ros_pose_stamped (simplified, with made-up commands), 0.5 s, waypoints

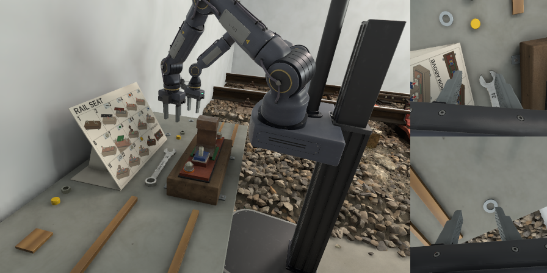R 564 -239 81, 0 1 -100, 97 -23 0, 50. L 522 76 138, -1 -3 -100, -100 8 1, 50. Base. Camera 24 951 514, 32 -85 -42, -92 -39 8
right_pose: {position: {x: 0.5640, y: -0.2386, z: 0.0806}, orientation: {x: -0.784, y: -0.621, z: -0.001, w: 0.003}}
right_gripper: {position: 0.0496}
left_pose: {position: {x: 0.5224, y: 0.0762, z: 0.1376}, orientation: {x: 0.677, y: -0.736, z: 0.007, w: 0.014}}
left_gripper: {position: 0.0496}
base: {forward: 0.0000, left: 0.0000, turn_left: 0.000}

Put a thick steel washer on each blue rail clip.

right_pose: {position: {x: 0.5803, y: -0.2630, z: 0.0491}, orientation: {x: -0.791, y: -0.612, z: -0.002, w: -0.001}}
left_pose: {position: {x: 0.5904, y: -0.0110, z: 0.0698}, orientation: {x: 0.789, y: -0.614, z: -0.001, w: 0.001}}
base: {forward: -0.0001, left: 0.0003, turn_left: 0.001}
